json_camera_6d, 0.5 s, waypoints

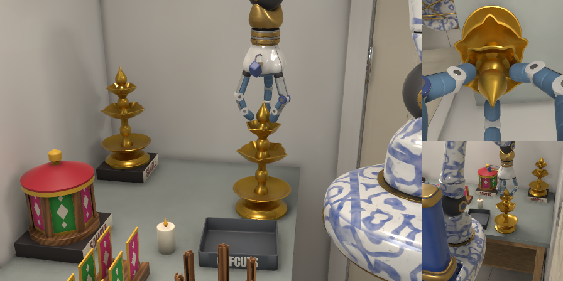R 112 -59 1042, 1 93 36, -68 -26 69, 39, tips 0 -27 146, 24 14 146, -24 14 146. Base. Camera 555, -2 -93 -36
{"arm": {"position": [0.112, -0.059, 1.042], "rotation": [-0.734, 0.254, -0.630, -0.679, -0.256, 0.687], "gripper": 0.039, "thumb": [0.000, -0.027, 0.146], "index": [0.024, 0.014, 0.146], "middle": [-0.024, 0.014, 0.146]}, "base": [0.000, 0.000, 0.000]}

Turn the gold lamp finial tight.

{"arm": {"position": [0.112, -0.060, 1.041], "rotation": [0.305, 0.344, -0.888, -0.952, 0.122, -0.279], "gripper": 0.040, "thumb": [0.000, -0.028, 0.146], "index": [0.024, 0.014, 0.146], "middle": [-0.024, 0.014, 0.146]}, "base": [0.000, 0.000, 0.000]}
